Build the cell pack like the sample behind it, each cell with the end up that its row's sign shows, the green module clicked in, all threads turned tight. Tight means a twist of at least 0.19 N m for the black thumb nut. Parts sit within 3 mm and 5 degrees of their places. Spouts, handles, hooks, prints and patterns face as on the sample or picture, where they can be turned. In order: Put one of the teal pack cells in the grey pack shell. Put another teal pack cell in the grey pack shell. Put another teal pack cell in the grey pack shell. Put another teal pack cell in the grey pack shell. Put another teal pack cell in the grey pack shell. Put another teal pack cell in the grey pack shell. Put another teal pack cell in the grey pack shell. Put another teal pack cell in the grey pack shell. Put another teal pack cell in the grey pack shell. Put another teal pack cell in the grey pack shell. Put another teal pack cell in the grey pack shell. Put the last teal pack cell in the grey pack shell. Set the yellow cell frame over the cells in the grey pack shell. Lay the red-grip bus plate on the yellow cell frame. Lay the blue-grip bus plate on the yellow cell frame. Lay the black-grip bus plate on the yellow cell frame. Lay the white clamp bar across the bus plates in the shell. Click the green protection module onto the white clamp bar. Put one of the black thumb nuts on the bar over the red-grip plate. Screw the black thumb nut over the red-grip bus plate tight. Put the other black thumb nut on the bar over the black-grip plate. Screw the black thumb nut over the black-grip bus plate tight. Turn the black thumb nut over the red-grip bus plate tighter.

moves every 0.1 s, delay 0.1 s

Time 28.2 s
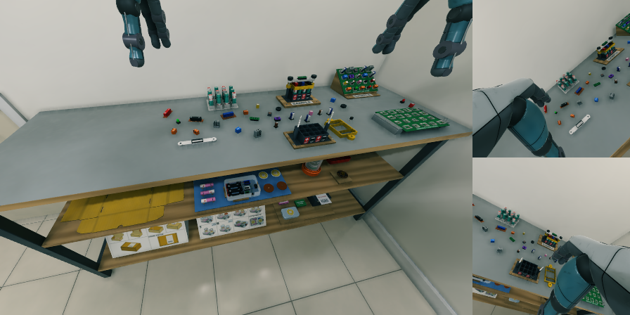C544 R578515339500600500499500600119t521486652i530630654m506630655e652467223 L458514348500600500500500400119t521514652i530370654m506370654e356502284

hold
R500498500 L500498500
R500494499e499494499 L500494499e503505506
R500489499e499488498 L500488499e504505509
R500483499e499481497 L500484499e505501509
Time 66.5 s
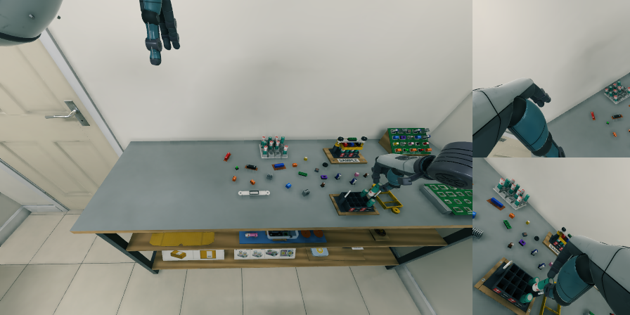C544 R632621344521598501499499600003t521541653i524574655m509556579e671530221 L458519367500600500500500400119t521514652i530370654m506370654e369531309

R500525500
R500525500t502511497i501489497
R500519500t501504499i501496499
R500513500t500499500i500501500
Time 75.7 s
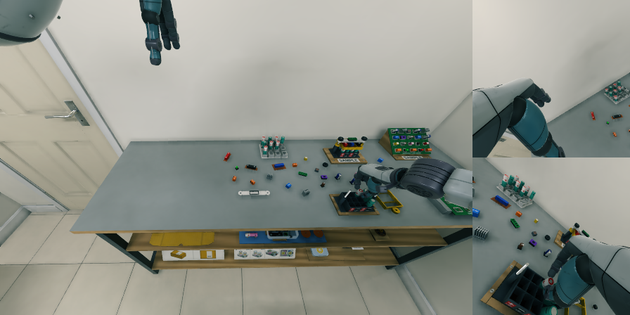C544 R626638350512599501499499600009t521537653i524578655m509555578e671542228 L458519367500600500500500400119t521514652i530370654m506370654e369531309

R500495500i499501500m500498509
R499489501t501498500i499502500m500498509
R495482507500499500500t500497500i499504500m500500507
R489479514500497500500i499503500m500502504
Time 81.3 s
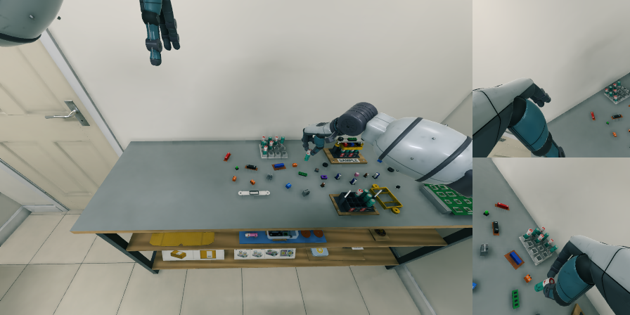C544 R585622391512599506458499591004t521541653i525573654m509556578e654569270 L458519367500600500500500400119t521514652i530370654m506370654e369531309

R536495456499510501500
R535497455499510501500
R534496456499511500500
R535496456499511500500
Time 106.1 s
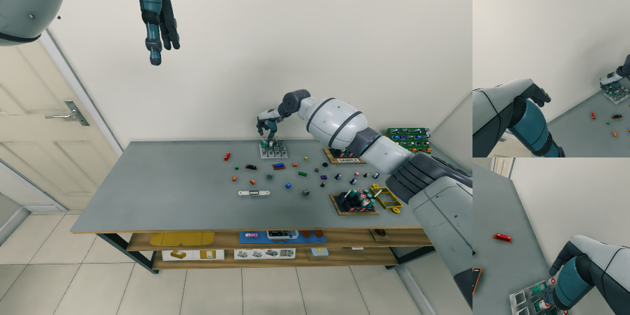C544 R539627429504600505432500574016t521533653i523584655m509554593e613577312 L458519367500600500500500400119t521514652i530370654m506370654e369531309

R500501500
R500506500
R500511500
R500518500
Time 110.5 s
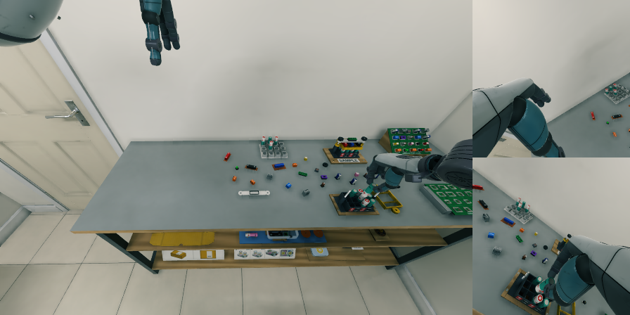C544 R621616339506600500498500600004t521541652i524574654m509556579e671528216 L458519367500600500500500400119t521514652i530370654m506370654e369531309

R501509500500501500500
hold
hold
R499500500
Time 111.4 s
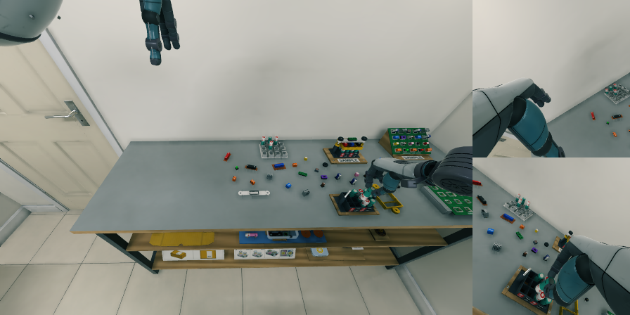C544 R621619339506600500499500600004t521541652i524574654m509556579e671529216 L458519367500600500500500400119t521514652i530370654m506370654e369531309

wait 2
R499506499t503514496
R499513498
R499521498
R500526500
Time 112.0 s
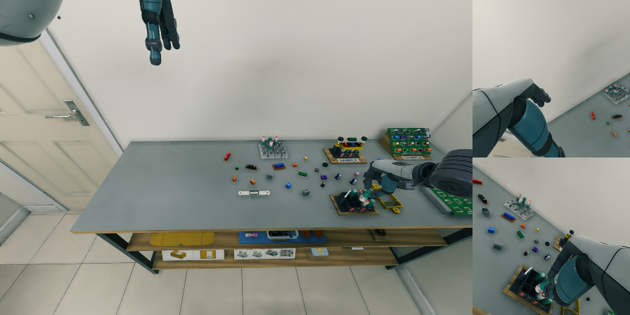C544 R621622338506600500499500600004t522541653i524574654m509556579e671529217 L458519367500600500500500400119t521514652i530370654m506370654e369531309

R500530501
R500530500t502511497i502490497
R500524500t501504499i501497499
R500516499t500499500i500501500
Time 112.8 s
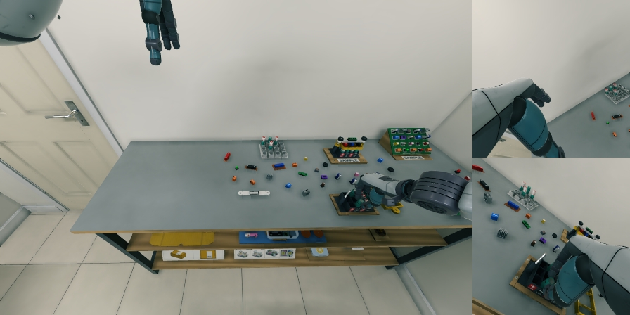C544 R621638338506600500499500600006t522539653i524576654m509556579e671535222 L458519367500600500500500400119t521514652i530370654m506370654e369531309

Rt500497500
hold
Ri500502500m500499506
Ri500502500m500499505
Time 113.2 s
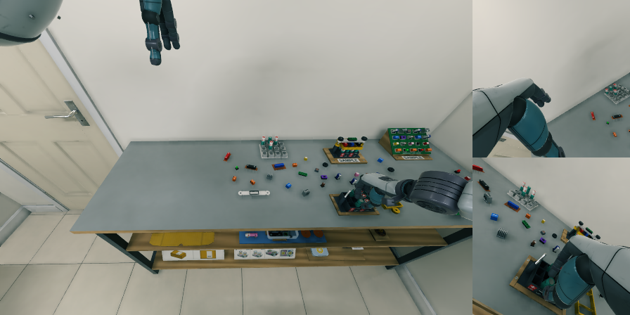C544 R621638338506600500499500600011t521536653i523578655m509556579e671535222 L458519367500600500500500400119t521514652i530370654m506370654e369531309

Ri500502500m500499510
R500499500t500499500
Rm500501505
Ri500501500m500500503
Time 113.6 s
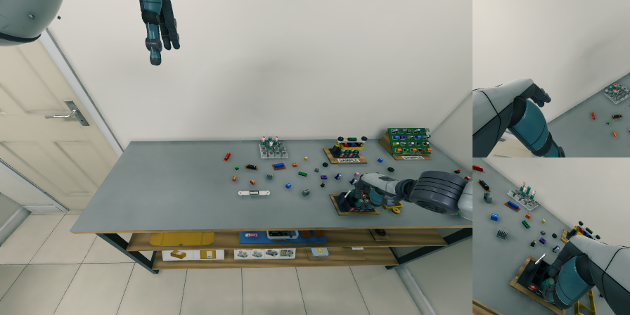C544 R621638338506600500499500600011t521536653i523581655m509554588e671535222 L458519367500600500500500400119t521514652i530370654m506370654e369531309

Rm500500503
hold
R500497500m500500502
R500492500
R500483501
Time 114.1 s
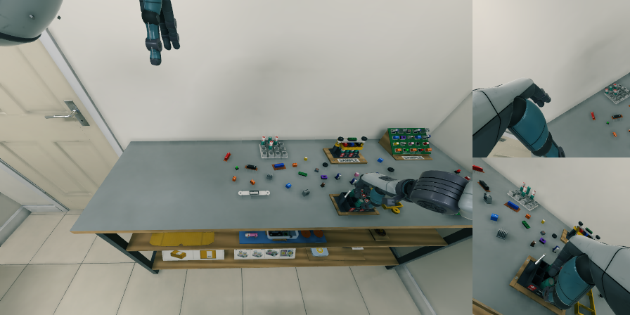C544 R621638338506600500499500600012t521535653i523582655m509554592e671535222 L458519367500600500500500400119t521514652i530370654m506370654e369531309

R499474502
R496469506500499500500
R491469512500497500500
R487475519500496500500t500497500i499502500
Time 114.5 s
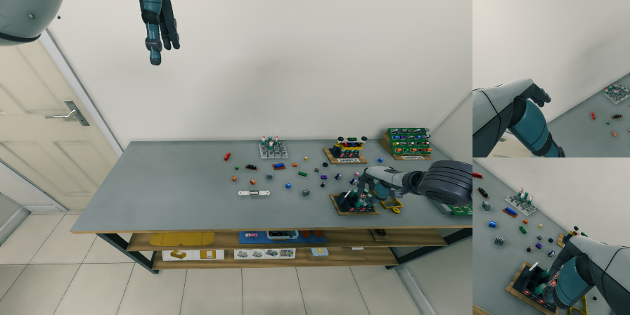C544 R620628340506600501499499600012t521535653i523582655m509554593e671532220 L458519367500600500500500400119t521514652i530370654m506370654e369531309

R483482525500495500500
R478489531500494500500
R473494537500492500500
R469498542500491500500
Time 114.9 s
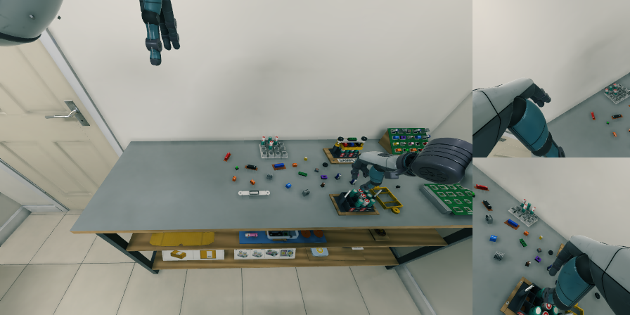C544 R613620349506600501492500600016t521532653i523583655m509554593e671538227 L458519367500600500500500400119t521514652i530370654m506370654e369531309

R467501544500491500500
R467502545500491500500e486532548
R467502545501491500500
R467502545501491500500
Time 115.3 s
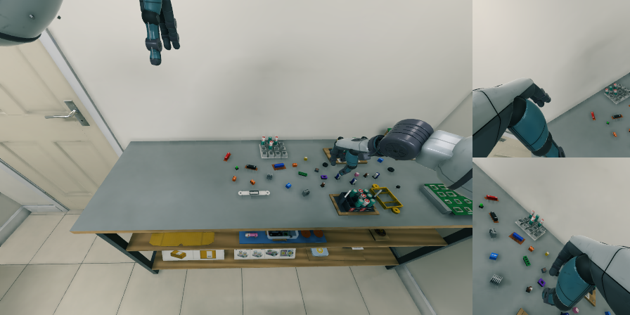C544 R600620367506600501479500598016t521532653i523583655m509554593e666553246 L458519367500600500500500400119t521514652i530370654m506370654e369531309

R467503543501490500500
R467502544501490500500
R468503544501491500500
R467503544501491500500e471515545
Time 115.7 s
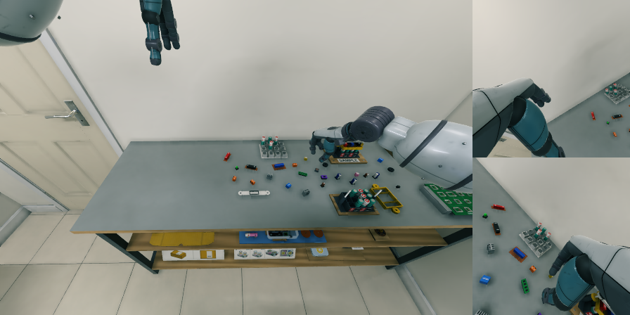C544 R587621386505600502465500594016t521532653i523583655m509554593e657564266 L458519367500600500500500400119t521514652i530370654m506370654e369531309

R467503544501491499500e469512545
R467501544501491499500e467510544
R467503543500491500500
R468502544501491500500
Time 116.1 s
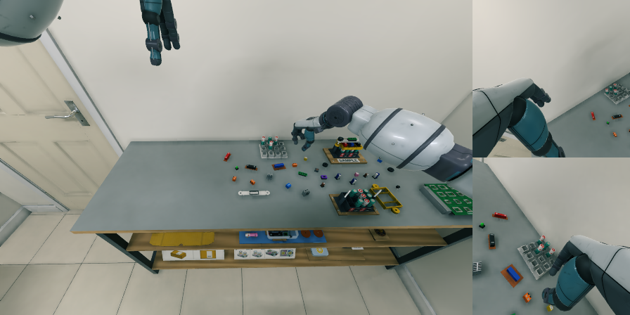C544 R573622404506600502453500588016t521532653i523583655m509554593e644570285 L458519367500600500500500400119t521514652i530370654m506370654e369531309

R468503544501491500500
R468503544501491500500
R468502544501491500500
R470503541501492500500e457499535
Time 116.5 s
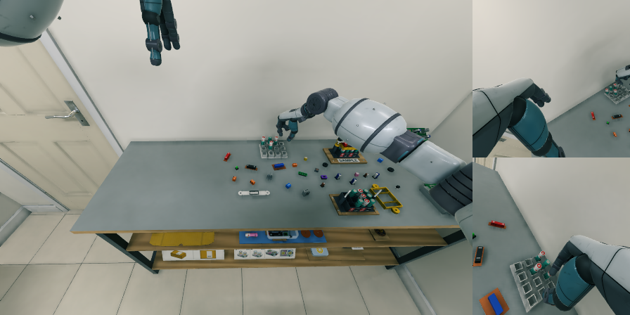C544 R560623423505600503442500581016t521532653i523583655m509554593e628573302 L458519367500600500500500400119t521514652i530370654m506370654e369531309

R474505535501493500500e461497529
R482508525501495500500
R490510514501497499500
R497509505
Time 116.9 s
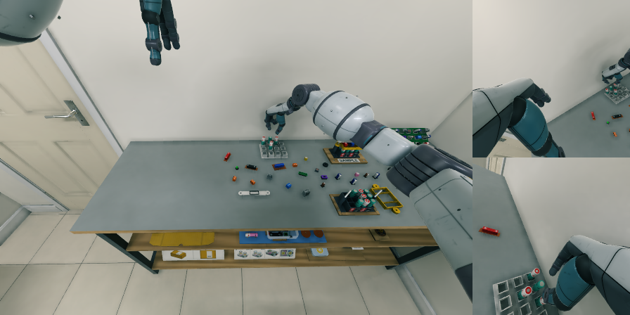C544 R549625438504600503433500575016t521532653i523583655m509554593e611573315 L458519367500600500500500400119t521514652i530370654m506370654e370531309

R500505501501500500500
hold
hold
hold
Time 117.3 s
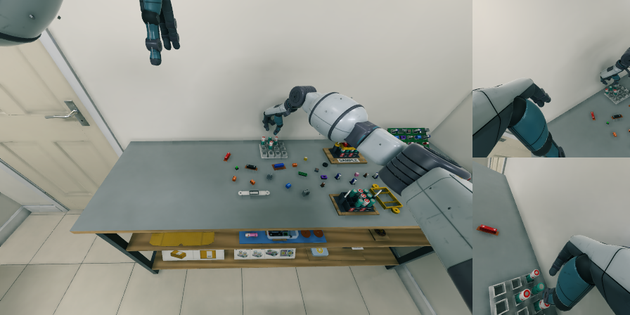C544 R548627439504600504433500574016t521532653i523583655m509554593e609574316 L458519367500600500500500400119t521514652i530370654m506370654e369531309

R500505500
R500512499
R500519499
R500521500t500501500i500499500
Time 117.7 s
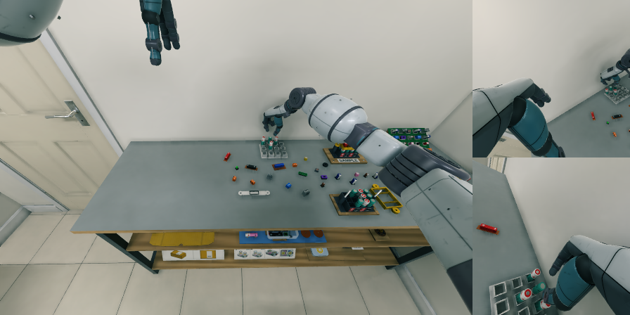C544 R548630439504600504433500574016t521532653i523583655m509554593e609575316 L458519367500600500500500400119t521514652i530370654m506370654e369531309

R500520500t500504500i500495500
R500515500t500508500i501492500
R499507500t500510500i501490500
Rt500502500i500497499
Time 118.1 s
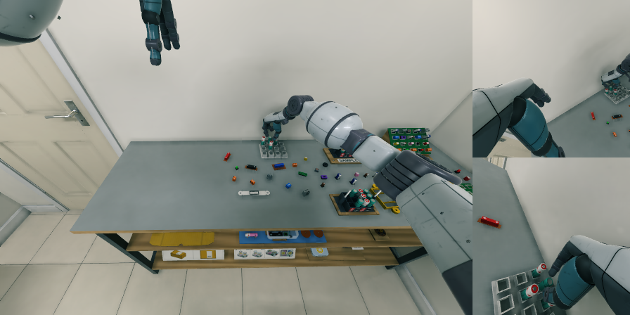C544 R548637439504600504433500574011t521535653i523580655m509554593e607578315 L458519367500600500500500400119t521514652i530370654m506370654e369531309

Rt500497500i500499500
Rt501503499i501495499m500500499
Rt501510497i502489497m500500496
Rt502516496i503484495
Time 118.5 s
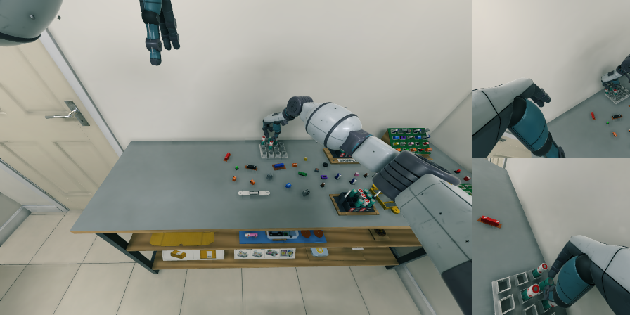C544 R548638439504600504433500574007t521538653i524575655m509554593e607579315 L458519367500600500500500400119t521514652i530370654m506370654e369531309

Rm500500496
R500495500m500500496
R500488500m500500496
R500477500m500500496
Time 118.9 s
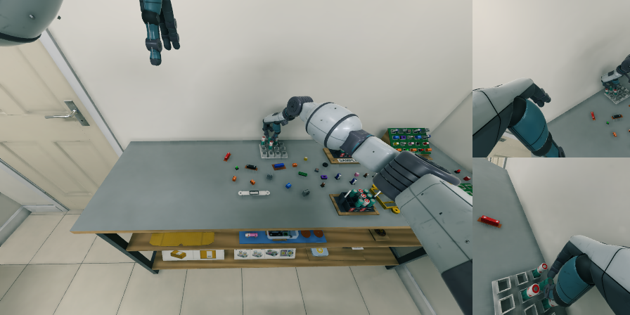C544 R548638439504600504433500574003t521540652i525573654m509554588e607578315 L458519367500600500500500400119t521514652i530370654m506370654e369531309

R501469499m500500496
R504465497500501500500e512483500
R507466492500502500500m500500496
R512472486500503500500
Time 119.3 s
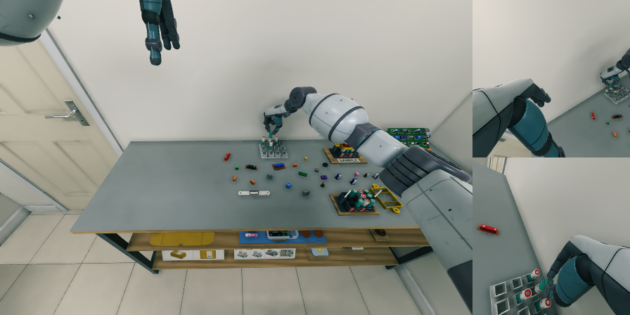C544 R548626438504600505433500574003t521540652i525573654m509554583e610574315 L458519367500600500500500400119t521514652i530370654m506370654e369531309

R516477479500504500500
R523485472499506500500m500501498
R527490466499508501500
R531495461499509501500
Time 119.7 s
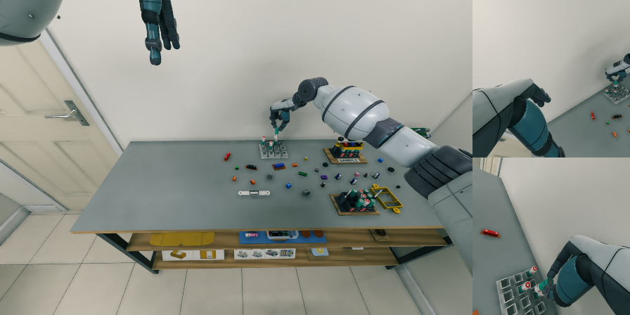C544 R555616430505600505438500578003t521540652i525573654m509555580e621570309 L458519367500600500500500400119t521514652i530370654m506370654e369531309

R533498458500509500500e542495462
R534500457500509500500e541493459
R534500457499509500500e538492458
R534501457499510501500e536492458
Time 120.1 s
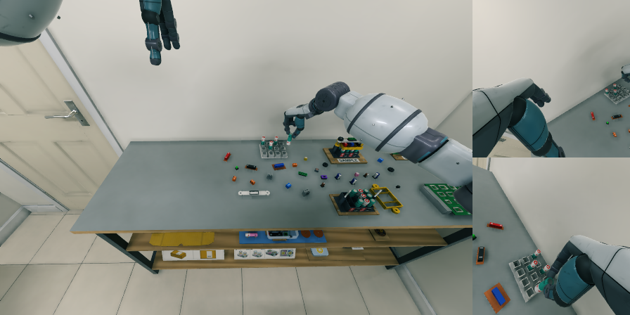C544 R568615413505600505449499586004t521540652i525573654m509555579e639569293 L458519367500600500500500400119t521514652i530370654m506370654e369531309

R534501457499510501500
R535502457499509500500
R535500457499509500500
R534501457499510500500
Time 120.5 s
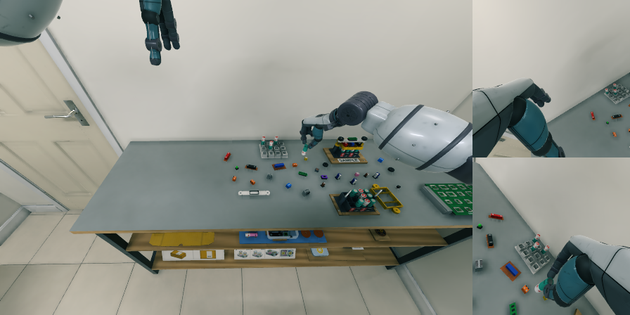C544 R582615395506600504461499592004t521540652i525573654m509555579e653565274 L458519367500600500500500400119t521514652i530370654m506370654e369531309

R534501457499510500500
R534500457499509500500
R534501457499509500500
R534501457499510500500
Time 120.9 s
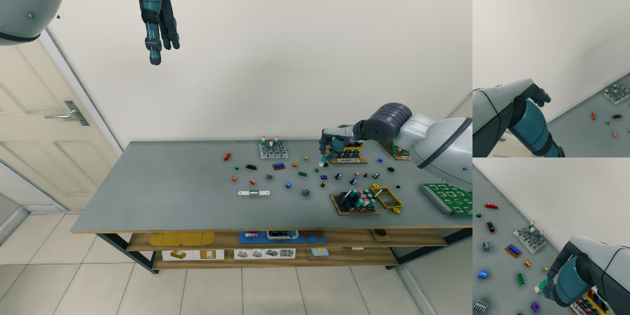C544 R596615377506600503475499597004t521540652i525573654m509555579e663557255 L458519367500600500500500400119t521514652i530370654m506370654e369531309

R534501457499510500500t503514496
R534500457499509500500
R533501458499509500500
R529502463500508501500
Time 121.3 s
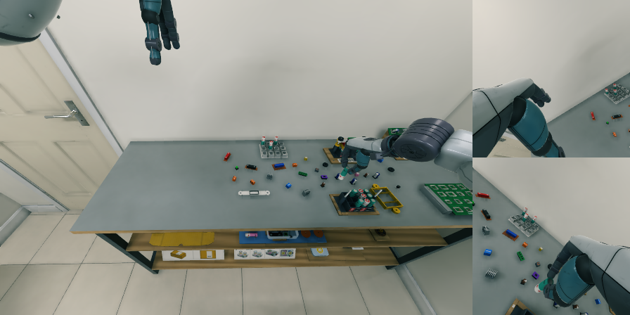C544 R610616358506600501488499599004t522540652i525573654m509555579e670544235 L458519367500600500500500400119t521514652i530370654m506370654e369531309

R524504469500507500500
R516507480499505500500
R509509490
R503506497
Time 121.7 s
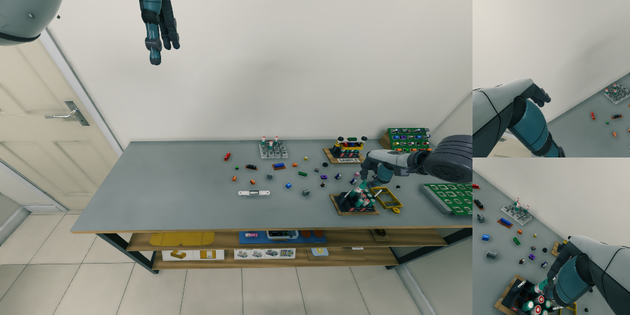C544 R620617346506600501498499600004t522540652i525573654m509555579e671533222 L458518367500600500500500400119t521514652i530370654m506370654e369531309

hold
hold
hold
R500504499
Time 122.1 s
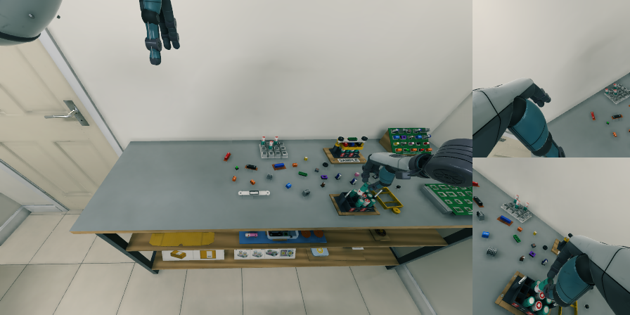C544 R621619344506600500499500600004t522540652i525573654m509555579e671532220 L458519367500600500500500400119t521514652i530370654m506370654e369531309

R500510498
R500518498
R501522499
R500524500
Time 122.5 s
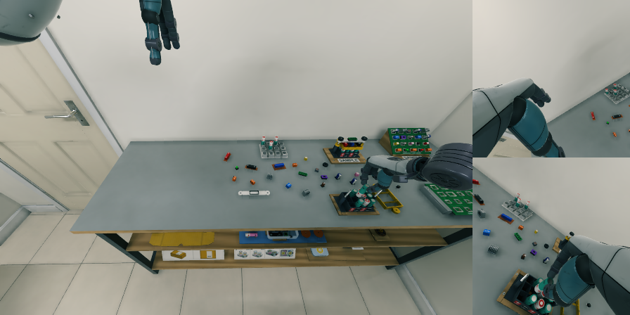C544 R621623344506600500499500600004t522540652i525573654m509555579e671533221 L458519367500600500500500400119t521514652i530370654m506370654e369531309

R500524500t503511497i501490497
R499520500t501504499i500497499
R500513500t500499500i500501500
R500506500
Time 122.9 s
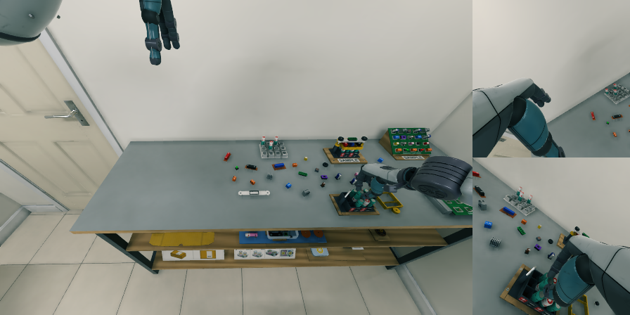C544 R621632344506600500499500600004t522540653i524574654m509555579e671536224 L458519367500600500500500400119t521514652i530370654m506370654e369531309

R500502500
Rt500499500i500501500
Rt500497500i500503500
Rt500497500
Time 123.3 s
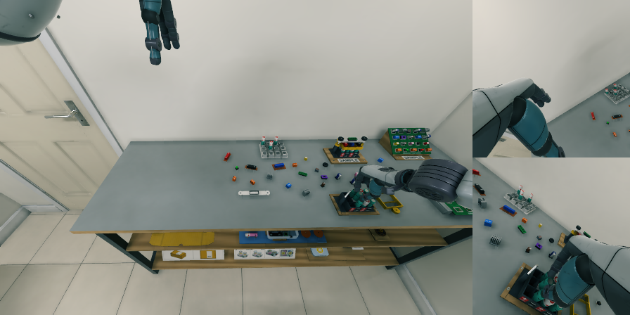C544 R621634344506600500499500600007t522538653i525575655m509555579e671537224 L458519367500600500500500400119t521514652i530370654m506370654e369531309

Ri499504500m500499503
Rm500500507
Ri499503500m500500507
Rm500500508
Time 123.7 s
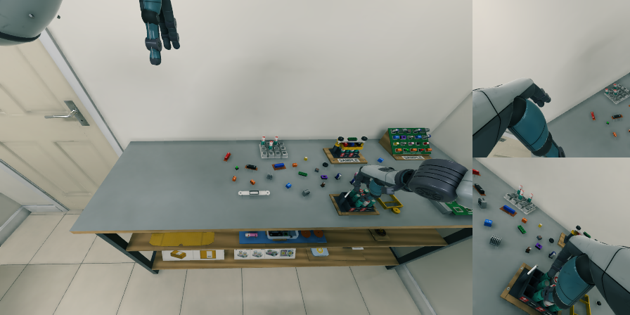C544 R621634344506600500499500600011t522535653i524579655m509555581e671537224 L458519367500600500500500400119t521514652i530370654m506370654e369531309

R500496500m499501505
R500490500m500500503
R498481504m500500503
R494474508500498500500t500498501i499502500
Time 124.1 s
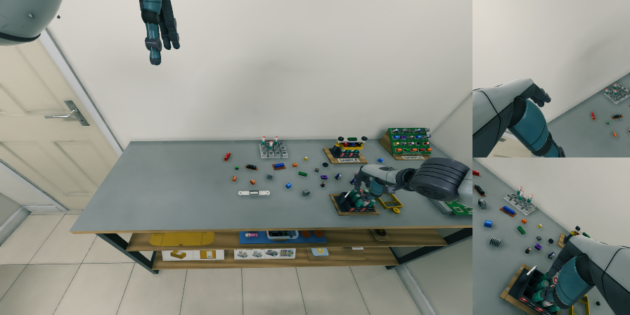C544 R621632344506600500499500600013t522535653i524581655m509555589e671536224 L458519367500600500500500400119t521514652i530370654m506370654e369531309

R487474515500496500500t500497501
R482480521500494500500i499502500m500500502
R475488529500493501500
R471494536500492501500e494528536
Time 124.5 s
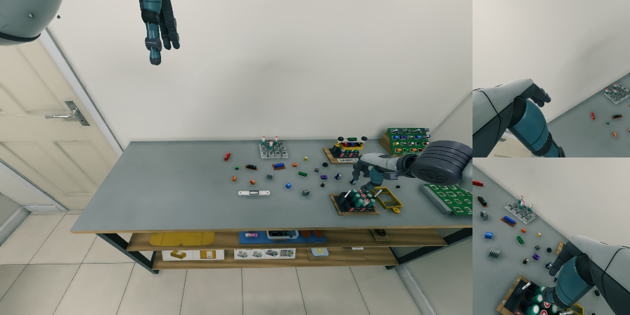C544 R616622350506600501494500600016t521533654i523583655m509555591e671538227 L458518367500600500500500400119t521514652i530370654m506370654e369531309

R466499540499490501500
R464500542500490501500
R463503541500490501500
R463503542500490500500
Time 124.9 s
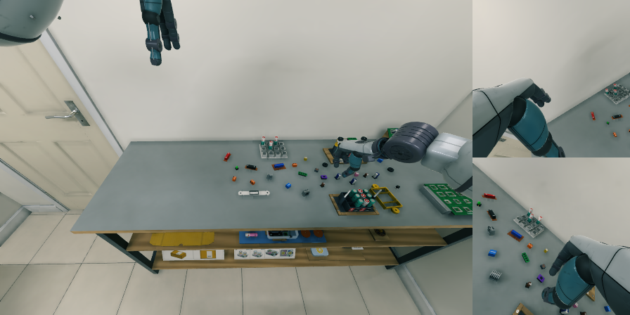C544 R603621366504600500481500598016t521533654i523584655m509555593e667551244 L458519367500600500500500400119t521514652i530370654m506370654e369531309

R463502542500489500500e479525548
R463502542500490501500e477521547
R464501542501490501500e475519545
R463503542501490501500e473519544
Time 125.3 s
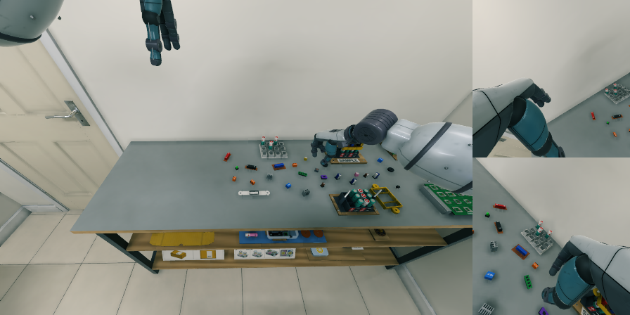C544 R588622383503600500466501594016t521533654i523584655m509555593e659562264 L458519367500600500500500400119t521514652i530370654m506370654e369531309

R463503542501489501500e470516545
R463503542500489501500
R464502542500490501500
R463502542500490501500
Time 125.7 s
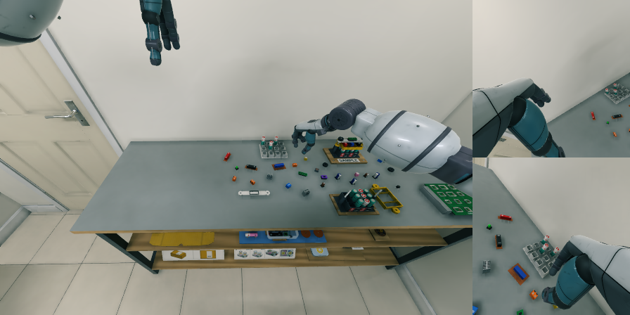C544 R572623401502600500452501588016t521533654i523584655m509555593e646569283 L458519367500600500500500400119t521514652i530370654m506370654e369531309

R463502542501490500500
R463502542501490500500
R467504538501491500500
R471505533501492501500
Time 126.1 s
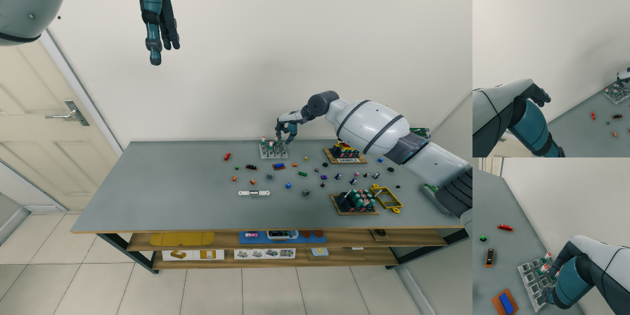C544 R557624419501600500439501579016t521533654i523584655m509555593e629573301 L458519367500600500500500400119t521514652i530370654m506370654e369531309

R480507523501495501500e474500520
R489509512501497500500e485500511
R498506505
hold
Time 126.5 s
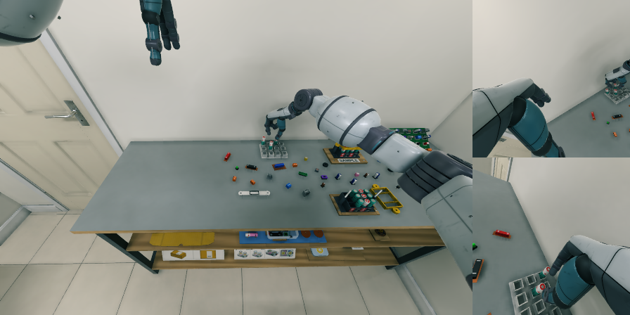C544 R548627429500600500433500574016t521533654i523584655m509555593e617574310 L458519367500600500500500400119t521514652i530370654m506370654e370531309

hold
hold
R499506500
R499512500
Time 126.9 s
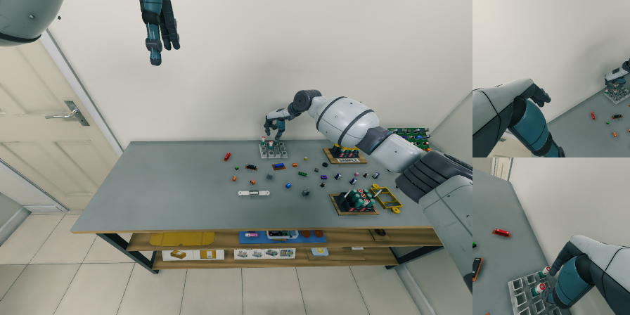C544 R548628429500600501432500574016t521533654i523584655m509555593e617575311 L458519367500600500500500400119t521514652i530370654m506370654e369531309

R499519499499500500500
R500521500t500503500i500498500
R500520500t500507500i501495500
R500516500i501492500
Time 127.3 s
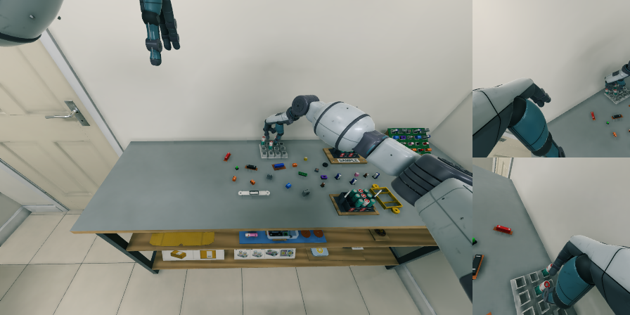C544 R548634429500600500432500574016t521533654i523583655m509555593e615578310 L458519367500600500500500400119t521514652i530370654m506370654e369531309

R500508500t500506500i501495500
Rt500505500i501495500
Rt500502500i500498500
Rt500506498i500494498m500500499
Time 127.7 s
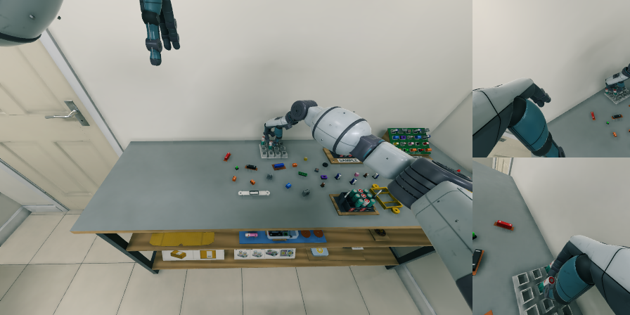C544 R548639429500600500432500574006t522540654i524577655m509555593e615579310 L458519367500600500500500400119t521514652i530370654m506370654e369531309

Rt501511496i502488496m500499496
Rt502516495i503484495
R499499500i502486495m500500496
R500493500i502485495m500500496
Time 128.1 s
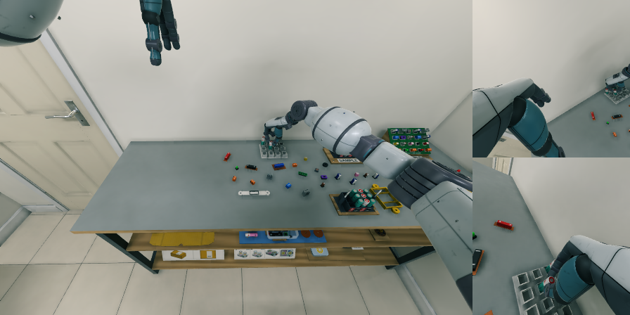C544 R548639429500600500433500574003t522542653i524575654m509554590e615579310 L458519367500600500500500400119t521514652i530370654m506370654e369531309

R500486500m500500496
R502476498m500500496
R505471494500501500500
R514473486500504500500m500500496e524487488
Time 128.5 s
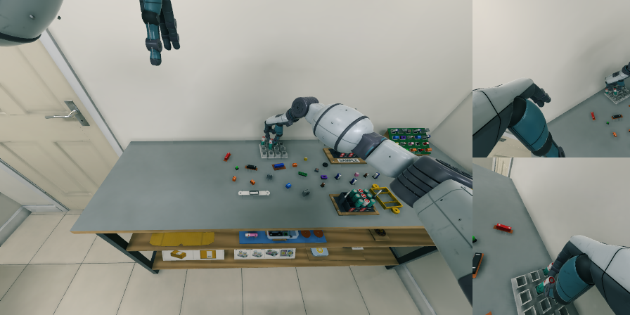C544 R548634429500600500432500574003t522541653i524574654m509554585e616578310 L458519367500600500500500400119t521514652i530370654m506370654e369531309

R522482476500507500500e534489479
R531490466500509500500m500500496
R535493459500510501500
R538495456499511501500
